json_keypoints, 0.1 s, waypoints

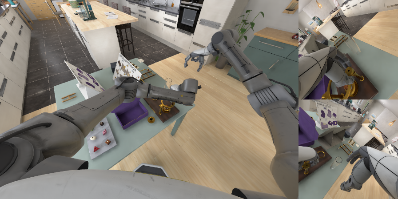R 784 -199 335, 0 0 -100, 55 84 0, 74, tips 11 6 134, 25 96 136, 7 96 135, -11 43 72. L 656 -112 153, -1 -1 -100, -85 -53 2, 33, tips 14 -26 134, 26 -75 136, 7 -76 136, -10 -43 71. Base. Camera 133 9 737, 62 9 -78, 14 -99 0
{"right": {"points": [783.4, -199.5, 455.0, 758.0, -238.5, 334.9, 809.3, -160.2, 335.1], "thumb": [11.3, 6.0, 134.1], "index": [25.4, 95.8, 135.6], "middle": [6.6, 95.8, 135.1], "ring": [-10.7, 43.3, 71.6]}, "left": {"points": [657.4, -110.5, 273.1, 633.7, -126.2, 153.5, 678.9, -98.1, 152.7], "thumb": [14.5, -25.7, 134.0], "index": [25.6, -74.7, 135.7], "middle": [6.6, -75.6, 135.6], "ring": [-10.3, -43.0, 71.3]}, "base": [0.0, 0.0, 0.000]}

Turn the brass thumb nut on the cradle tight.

{"right": {"points": [783.6, -198.2, 455.1, 758.4, -238.1, 335.2, 809.0, -159.3, 334.9], "thumb": [11.1, 5.2, 133.2], "index": [25.3, 95.9, 135.6], "middle": [6.6, 96.3, 135.1], "ring": [-10.7, 43.3, 71.9]}, "left": {"points": [656.3, -113.1, 273.7, 642.3, -130.1, 153.7, 669.8, -95.3, 153.8], "thumb": [15.4, -28.9, 134.0], "index": [25.7, -68.7, 135.7], "middle": [6.7, -69.8, 135.6], "ring": [-10.3, -43.0, 71.5]}, "base": [0.0, -0.2, -0.001]}
